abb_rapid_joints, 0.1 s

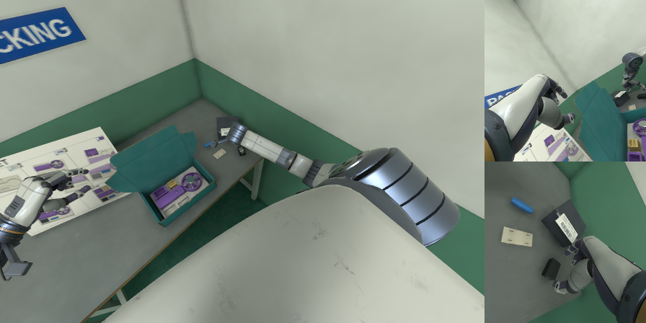R joints 15 32 -24 96 0 -78 43, 544 -351 867, -9 -22 -97, 93 -37 0, 44, tips 15 7 124, 15 87 125, 6 43 75, -10 40 66, -21 39 59. L joints 11 45 -13 102 128 -43 -76, 539 183 1101, 41 -71 -58, -29 50 -81, 22, tips 15 -21 124, 15 -73 125, 7 -44 74, -10 -40 66, -21 -39 59. Torso joints 819. Base. Camera 107 -42 1518, 45 -33 -83, -60 -80 0
T_ROB_R: MoveAbsJ [14.5,32.5,-24.0,96.3,0.4,-78.5,42.5], vmax, fine, tool0;
T_ROB_R: g_MoveTo 43.6;
T_ROB_R: Set_thumb [15.0,6.5,124.4];
T_ROB_R: Set_index [15.3,86.9,125.4];
T_ROB_R: Set_middle [5.9,43.3,74.7];
T_ROB_R: Set_ring [-9.9,40.1,66.3];
T_ROB_R: Set_little [-21.0,39.4,59.3];
T_ROB_L: MoveAbsJ [11.2,45.3,-12.8,102.3,128.2,-42.5,-76.1], vmax, fine, tool0;
T_ROB_L: g_MoveTo 22.5;
T_ROB_L: Set_thumb [15.2,-20.9,124.0];
T_ROB_L: Set_index [15.3,-73.1,125.3];
T_ROB_L: Set_middle [6.5,-43.6,74.1];
T_ROB_L: Set_ring [-9.8,-40.5,66.4];
T_ROB_L: Set_little [-21.5,-39.3,59.4];
Set_torso [818.7];
Set_base [0.0,0.0,0.0];

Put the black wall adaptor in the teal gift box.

T_ROB_R: MoveAbsJ [14.3,32.4,-24.0,95.9,0.2,-77.8,42.7], vmax, fine, tool0;
T_ROB_R: g_MoveTo 43.7;
T_ROB_R: Set_thumb [15.1,6.5,124.6];
T_ROB_R: Set_index [15.2,86.4,125.5];
T_ROB_R: Set_middle [5.9,43.8,74.7];
T_ROB_R: Set_ring [-10.3,40.1,66.5];
T_ROB_R: Set_little [-21.3,39.4,58.7];
T_ROB_L: g_MoveTo 22.8;
T_ROB_L: Set_thumb [15.4,-21.5,124.1];
T_ROB_L: Set_index [15.3,-72.2,125.3];
T_ROB_L: Set_middle [6.5,-43.7,74.3];
T_ROB_L: Set_ring [-9.8,-40.5,65.9];
T_ROB_L: Set_little [-21.2,-38.9,59.2];
Set_base [0.0,0.1,0.0];
